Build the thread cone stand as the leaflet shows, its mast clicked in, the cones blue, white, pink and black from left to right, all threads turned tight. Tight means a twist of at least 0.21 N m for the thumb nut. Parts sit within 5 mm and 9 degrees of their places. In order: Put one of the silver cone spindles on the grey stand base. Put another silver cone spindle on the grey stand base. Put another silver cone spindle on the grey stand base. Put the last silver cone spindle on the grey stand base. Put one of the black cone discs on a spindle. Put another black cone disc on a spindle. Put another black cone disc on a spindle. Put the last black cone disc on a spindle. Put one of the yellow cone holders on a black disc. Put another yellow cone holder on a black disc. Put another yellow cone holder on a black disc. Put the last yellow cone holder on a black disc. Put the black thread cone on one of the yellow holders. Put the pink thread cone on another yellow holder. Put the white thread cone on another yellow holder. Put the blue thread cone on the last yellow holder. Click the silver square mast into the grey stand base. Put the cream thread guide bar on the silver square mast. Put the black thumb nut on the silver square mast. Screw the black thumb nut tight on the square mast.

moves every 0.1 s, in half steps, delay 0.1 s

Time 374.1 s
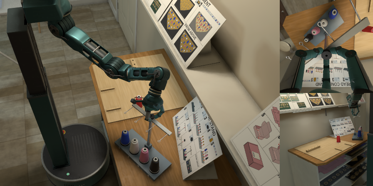C548 R527779464500600500554500584024t500480652i517510651m482511652e481740511

R501498499500500500500m499501500
R501498501500482500500t500499500i501501500m499501500
R500500500500448500500t500499500m499501500
R501500501500414500500i501500499
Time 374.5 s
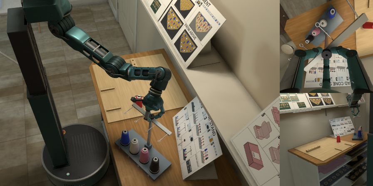C548 R527779464500600500549500587028t500478652i519511652m480511652e481740511

R500500500500394500500t500499499
R499500499500390500500
R499500499500390500500
R499500499500396500500t500500501i501500501m501499500
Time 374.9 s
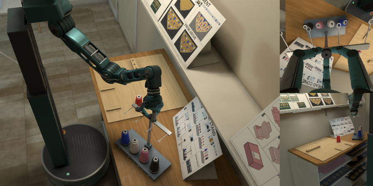C548 R527779464500600501467499594030t500477651i520511651m479512652e473754511

R499500499499432499500t500502501i499499501m504498500
Rt500503501i498499501
R499500501500504500500t500504500i497498501m499500500
R499502501501520501500t500500499i500500501m501499499
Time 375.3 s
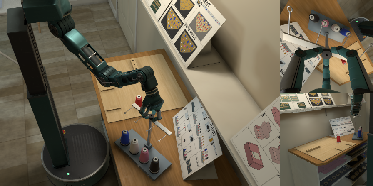C548 R527779464500600500440500580027t500479652i519511652m480511653e471757510

R500502500501552501500t500504498i495497497m508496497
R500500500500584500500t500508497i490495495m512493495
R500500500500604500500t500507498i493496496m509495496
R500498500500608500500t500507497i492495496m510494495
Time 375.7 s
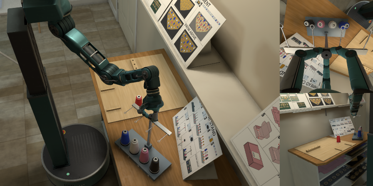C548 R527779464500600501480499598024t500480652i518510652m482510652e474754511

R500498500500608500500t500508497i490494495m511493495
R500498500499602501500t500507497i491495496m510494496
R499498499499570501500t500503499i497498499m504498499
R500498500499530501500t500499500i501500500m499500500
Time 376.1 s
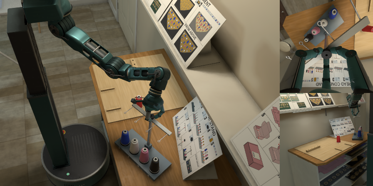C548 R527779464500600500554500584025t500480652i518510652m482510652e481739511

R499498501500500500500t500498500i501501500m499501500
R499498501500482500500t500498500i501501500m498501500
R500500500500448500500t500498500i502501500
R500502500500414500500m499501499
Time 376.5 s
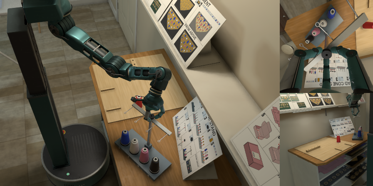C548 R527779464500600500542500591030t500478652i520512652m480512653e480742511

R499502501500394500500
R497500500500390500500t500499500
R499498499500390500500t500499500m499500500
R499500499500396500500t500501500i498499500m500500501
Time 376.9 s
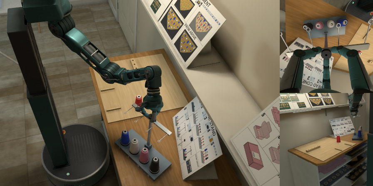C548 R527779464499600500476500597032t500476652i521512652m479512652e475752512

R499500499500432497500t500504500i496498500m503498501
R500500500
R501500501500504500500t500504500i496498500m505497500
R501500501500520500500t500501499i498499499m503498498
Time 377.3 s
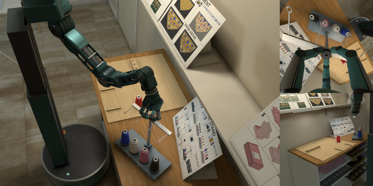C548 R527779464500600500442500581026t500479652i518511653m481511653e471756510

R500500503501550501500t500506497i492495496m509495495
R499502501501584501500t500510495i486492492m514492492
R500500500500604500500t500511495i486492492m514492492
R501498501500608500500i487492493m514492493
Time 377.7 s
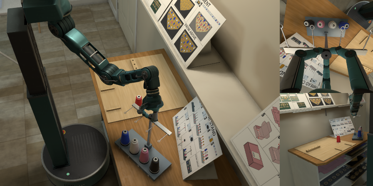C548 R527779464500600501480499598023t500481651i517510651m482510652e473754511

R501498501499608501500
R503498500499604501500
R501498499499570501500
R501498499499530501500
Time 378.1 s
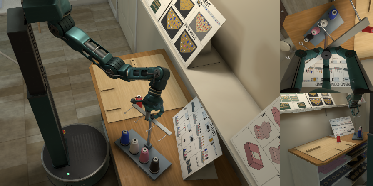C548 R527779464500600500551499586023t500481651i517510651m482510652e480742511

hold
hold
R501496499500502500500t500508497i490494495m511493495
Rt500503499i496498498m504497498
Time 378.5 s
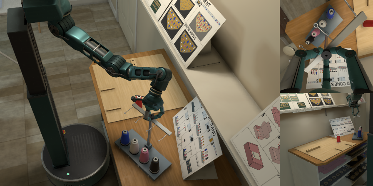C548 R527779464500600500556500583023t500481651i517510651m482510652e482739511

R501496499500494500500t500499500i501500500m499500500
R501496499501478499500t500499500
R503498500501444499500t500498500i501501500m499501500
R500500500500412500500m498501500
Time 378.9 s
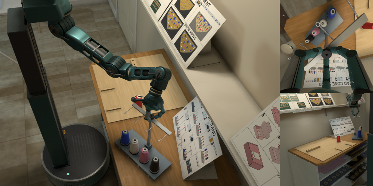C548 R527779464500600501540499592028t500478652i519511652m481511652e480743511

R499502501500396500500
R497500500500392500500i500500499
R499500499499390499500
R499500499499398499500t500501500i501500500m502499500
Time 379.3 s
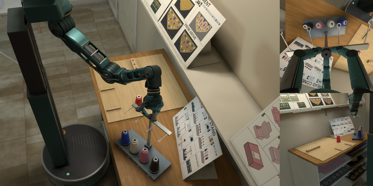C548 R527778464500600500475499597030t500477652i520511652m479512652e475752512

R499500499500436500500t500504501i502501501m504498501
R500500500m504498500
R500502500500504500500t500499500i499500500m501499499
R499502501500522500500t500502498i495497498m506497497
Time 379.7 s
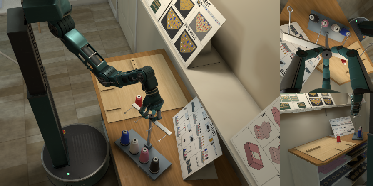C548 R527778464500600500441500580028t500480653i521512652m481511653e471756510

R499502501500556500500t500505497i491495497m508495496
R500500500500588500500i493496497
R500500500500604500500t500507497i493496497m508495496
R500500500500608500500t500508497i492495496m510494495
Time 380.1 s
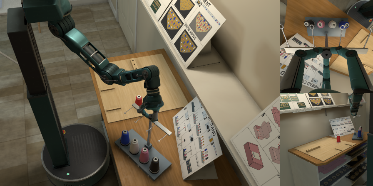C548 R527779464500600501492499600025t500480652i518510651m482510652e476752512

R500498500500608500500t500509496i490494495m511493494
R500498500500600500500t500507497i492495496m509495496
R500498500499566501500t500502499i497498499m503498499
R500498500499528501500t500499500i501500500m499500500
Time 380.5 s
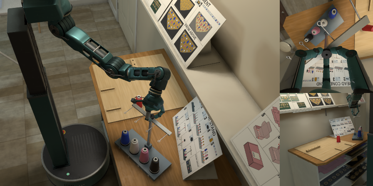C548 R527779464501600500552499585024t500480652i518510651m482510651e481742511

R499498501500498500500t500498500i501501500m499501500
R499498501500478500500t500498500i502501500m498501500
R500500500500444500500
R500502500500410500500
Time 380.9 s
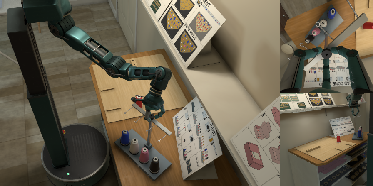C548 R527779464500600500541500591029t500478652i520512652m480511652e480743511

R497500500500394500500t500499500
R497500500500392500500m499500500
R500500500500390500500t500499500
R500500500500398500500t500501501i499500501m501499501
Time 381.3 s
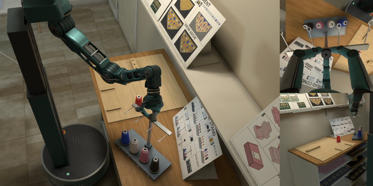C548 R527779465500600500475500597031t500477652i521512652m480512652e475752512

R499500499499436499500t500503501i498499501m503498501
Rt500504500i497498500m504498500
R500500500501506499500t500504500i496498500m504498500
R500500500503522500500t500502499i498499499m503498498
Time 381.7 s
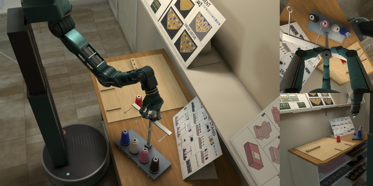C548 R527779464500600499441501580027t500479653i519511652m481511653e471757510

R500500500501554501500t500505497i494497497m508496496
R501500501500586500500t500508496i490494495m512493494
R501500501500604500500
R501498501500608500500t500509497i489494495m513493494
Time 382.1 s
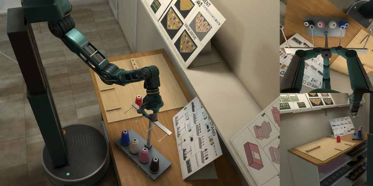C548 R527779464500600501482499598024t500480652i518510652m482510652e474754511

R501498501499608501500t500510496i488493494m514492493
R501498501499602501500t500508497i490494496m511494495
R500498500499568501500t500502499i497498499m504498499
Rt500499500i501500500m499500500
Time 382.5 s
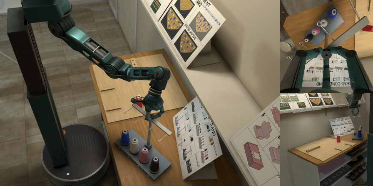C548 R527779464500600500555500583024t500480652i518511652m482510653e481740511

R500498500500498500500t500498500i501501500m499501500
R500500500500478500500t500498500i501501500m498501500
R500500500501444501500t500498500i502501500
R501500501501412501500m498501500
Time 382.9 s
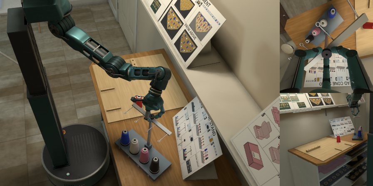C548 R527779464500600500540500591029t500477652i520512652m480511653e480743511

R500500500500394500500i500500499
R497500500499390499500t500499500i501500500
R497500500500390500500t500498500m499501500
R499500499500398500500t500503500i499499501m503498500
